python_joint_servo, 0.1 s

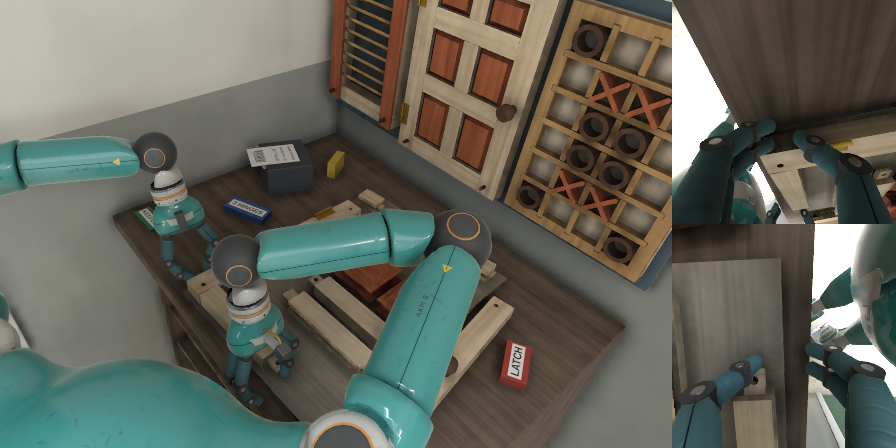R joints 127 47 -74 135 115 -92 -33, 268 -73 27, -11 -19 -98, -85 53 -1, 47, tips 0 -32 145, 12 31 147, -12 31 147. L joints 116 74 -76 108 -62 80 11, 456 137 35, -17 -29 -94, 67 -73 10, 19, tips 0 18 145, 12 -17 147, -12 -18 147. Torso joints 370. Base. Camera -155 -243 742, 75 14 -65, 24 -97 6
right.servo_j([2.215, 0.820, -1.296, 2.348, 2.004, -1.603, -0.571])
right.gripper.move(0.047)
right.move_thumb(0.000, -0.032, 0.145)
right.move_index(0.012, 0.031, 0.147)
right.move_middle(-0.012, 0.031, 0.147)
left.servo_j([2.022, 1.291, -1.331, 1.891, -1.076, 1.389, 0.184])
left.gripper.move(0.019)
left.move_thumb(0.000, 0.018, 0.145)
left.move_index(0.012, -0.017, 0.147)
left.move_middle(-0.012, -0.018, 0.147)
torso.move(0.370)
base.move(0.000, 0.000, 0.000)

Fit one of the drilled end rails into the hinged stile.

right.servo_j([2.212, 0.814, -1.289, 2.336, 1.988, -1.597, -0.597])
right.gripper.move(0.046)
right.move_index(0.012, 0.032, 0.147)
right.move_middle(-0.012, 0.032, 0.147)
left.servo_j([2.022, 1.286, -1.328, 1.902, -1.066, 1.373, 0.204])
left.gripper.move(0.004)
left.move_thumb(0.000, 0.019, 0.145)
left.move_index(0.012, -0.018, 0.147)
left.move_middle(-0.012, -0.009, 0.144)
